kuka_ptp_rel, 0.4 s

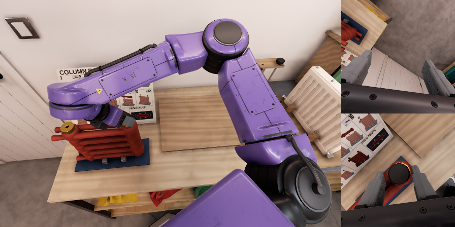R joints 114 19 76 105 48 127 97, 458 -79 273, 22 -42 -88, -88 -48 0, 50. L joints 169 2 -19 86 33 -100 12, 469 374 460, 0 0 -100, 0 100 0, 94. Torso joints 835. Base. Head -33 52. Camera 114 -39 694, 52 -34 -78, -54 -84 0

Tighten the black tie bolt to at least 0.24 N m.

R: PTP_REL {A1 -3.41, A2 12.09, A3 4.92, A4 5.56, A5 10.05, A6 -16.60, A7 -35.11}
L: PTP_REL {A1 -0.31, A2 0.36, A3 -0.18, A4 -0.29, A5 -0.11, A6 0.04, A7 -0.24}
